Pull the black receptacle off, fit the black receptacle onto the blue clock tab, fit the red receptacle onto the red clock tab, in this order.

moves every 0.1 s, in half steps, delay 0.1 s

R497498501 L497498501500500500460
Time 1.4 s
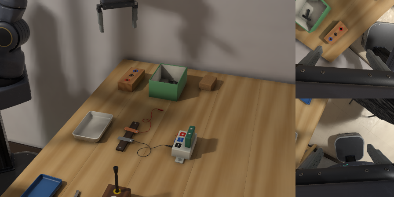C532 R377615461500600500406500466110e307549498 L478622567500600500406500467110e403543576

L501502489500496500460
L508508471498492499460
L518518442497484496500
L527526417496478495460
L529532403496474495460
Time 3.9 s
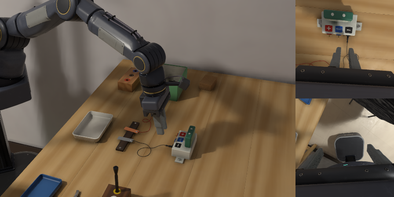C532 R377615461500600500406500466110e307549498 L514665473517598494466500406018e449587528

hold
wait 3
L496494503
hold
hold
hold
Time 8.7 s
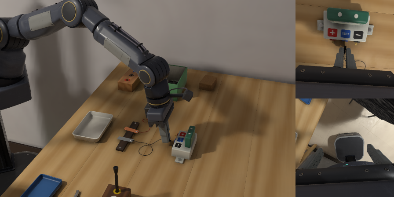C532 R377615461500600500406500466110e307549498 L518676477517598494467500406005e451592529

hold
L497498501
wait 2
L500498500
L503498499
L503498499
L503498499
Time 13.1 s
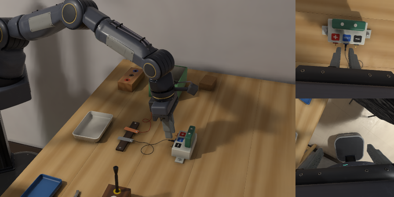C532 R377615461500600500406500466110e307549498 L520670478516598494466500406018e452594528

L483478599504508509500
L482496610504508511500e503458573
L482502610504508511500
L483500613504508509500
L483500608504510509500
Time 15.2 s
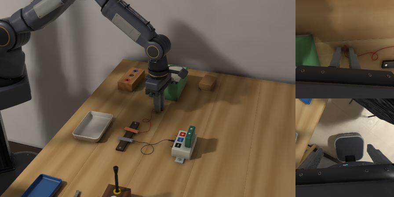C532 R377615461500600500406500466110e307549498 L514680525503600499453500412018e453579556

L497498501
hold
hold
hold
L497498501500500500482
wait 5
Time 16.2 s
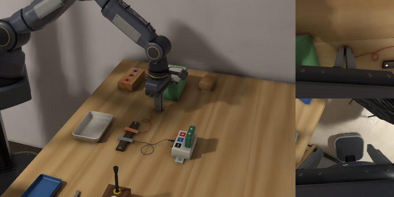C532 R377615461500600500406500466110e307549498 L514681525502600499453500412005e453580556

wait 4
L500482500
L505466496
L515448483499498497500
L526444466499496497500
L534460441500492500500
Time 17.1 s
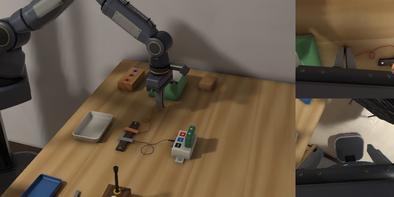C532 R377615461500600500406500466110e307549498 L516673523503600499454500411005e452578555

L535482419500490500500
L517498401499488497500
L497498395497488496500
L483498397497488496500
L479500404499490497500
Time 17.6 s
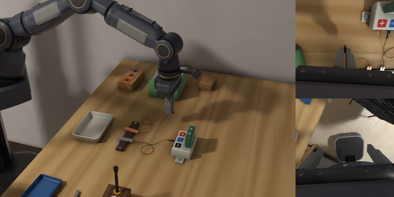C532 R377615461500600500406500466110e307549498 L521670500504600498462500407005e454589539

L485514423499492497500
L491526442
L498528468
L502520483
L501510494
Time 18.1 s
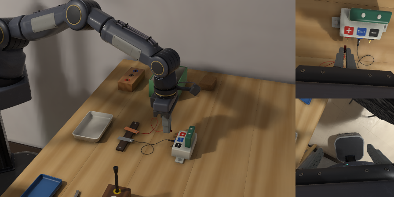C532 R377615461500600500406500466110e307549498 L519675485505600498467500406005e454596531

hold
hold
hold
hold
L502498501
L506498501
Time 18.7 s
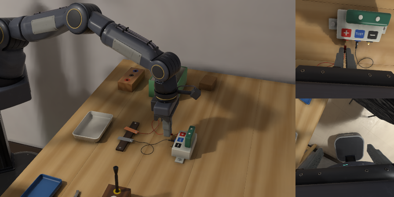C532 R377615461500600500406500466110e307549498 L519676484506600498467500406005e454598530

L507498499
L505496498
L504492497
L505490498
L508490497499498497500
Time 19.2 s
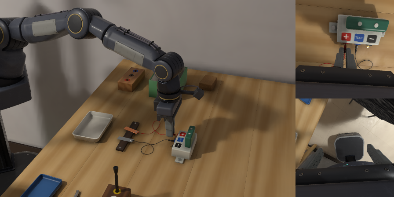C532 R377615461500600500406500466110e307549498 L521676483506600498467500406005e455601529

L510494498
L508496497499500497500
L511496496
L513496497498500495500
hold
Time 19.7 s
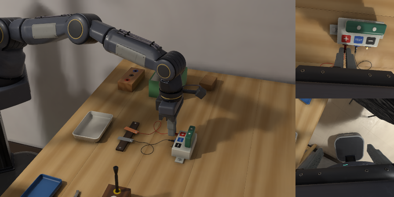C532 R376615461500600500406500466110e307549498 L522675483505600499467500406005e455605527

hold
L513492496
L516488495
hold
hold
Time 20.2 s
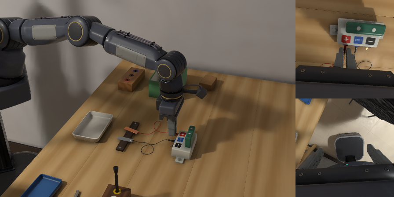C532 R377615461500600500406500466110e308549498 L523674482505600499467501406004e455607526

hold
hold
hold
hold
hold
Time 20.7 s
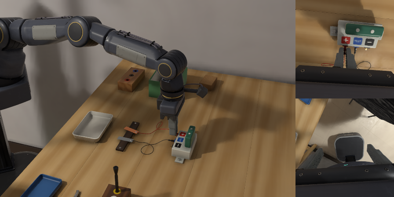C532 R377615461500600500406500466110e308549498 L523674482506600498467500406005e455607526

L505496498499500497500
L502496501
L497498501500500500500
L496498503
hold
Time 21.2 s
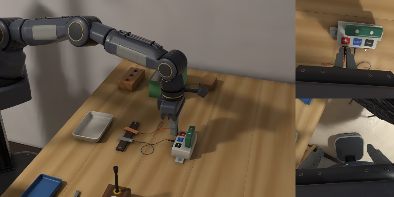C532 R377615461500600500406500466110e308549498 L524674482506600498467501406005e455607526

L496498503500500500500
hold
hold
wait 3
L495500502
hold
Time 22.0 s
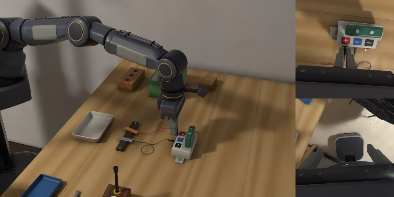C532 R377615461500600500406500466110e307549498 L524674482506600498467500406005e455606526

hold
hold
L494500504497500492500
L491500504495500484500
L486502506492500476500e485408539
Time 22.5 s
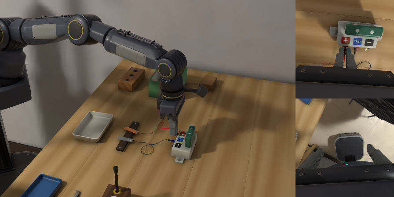C532 R377615461500600500406500466110e307549498 L524674482508600498467501406005e455603527

L485500503489500470500
L485498503488500467500
L488500505488500467500
L492506503488500467500
L496508503488500467500
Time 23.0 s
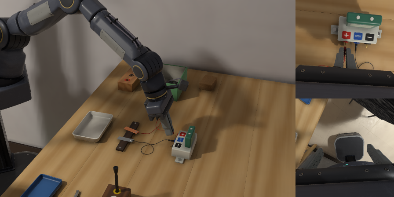C532 R377615461500600500406500466110e307549498 L521675483533594489468501405005e449582535

L498508499489500472500
L498504499493502478500
hold
L497498501498500495500
hold
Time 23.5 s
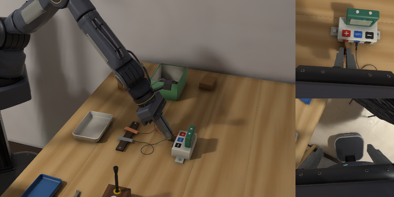C532 R377615461500600500406500466110e307549498 L521677483552584482467501406005e443577530

hold
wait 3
L500496500
hold
hold
hold
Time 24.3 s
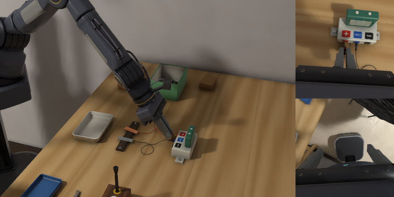C532 R377615461500600500406500466110e307549498 L521677483553583482467500406005e442577530

L500498500
L503498499
L504496500
L504496500
L505496498
L508496497
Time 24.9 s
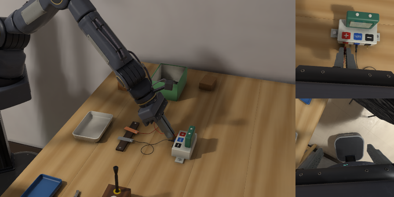C532 R377615461500600500406500466110e307549498 L522677483552583482467500406005e443577530

L511496496499500497500
L513494496
L516494495498500495500
L519494494
hold
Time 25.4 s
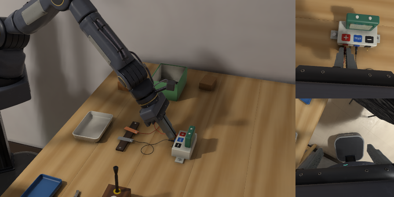C532 R377615461500600500406500466110e308549498 L524677482553583482467501405005e444579530

hold
hold
L506494496
L503494499498500499500
L497496501
L495496502500500500500
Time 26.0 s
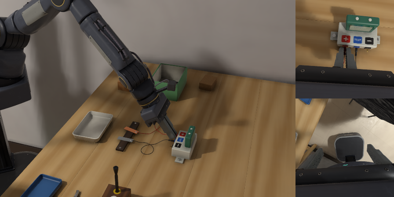C532 R377615461500600500406500466110e308549498 L524677482552583482467500405005e444579530

L495496502
hold
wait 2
L495496502500500500516
hold
hold
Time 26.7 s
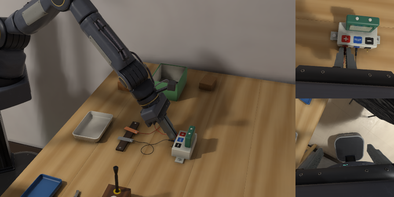C532 R377615461500600500406500466110e307549498 L524677482552583482468500405007e444578530

hold
hold
L497498501
L497488501
L497470501
